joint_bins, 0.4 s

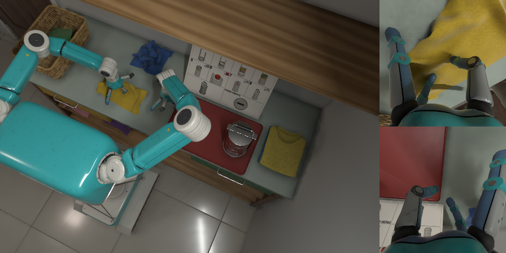R joints 122 67 -124 113 114 -60 3, 429 -274 134, 0 -1 -100, 65 76 0, 24, tips 0 -19 123, 96 0 108, 0 19 123, -96 0 108. L joints 96 27 -97 92 -84 67 -15, 430 34 17, -1 0 -100, -12 -99 0, 42, tips 0 27 123, 90 0 114, 0 -28 123, -96 0 108. Torso joints 381. Base. Camera -44 -583 1330, 31 14 -94, 40 -92 0

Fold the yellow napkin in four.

128 128 128 128 128 128 128 48 128 128 128 128 128 128 128 128 128 128 128 128 126 125 126 126 126 128 128 85 128 128 128 128 128 128 128 128 128 128 128 128 128 128 128 128
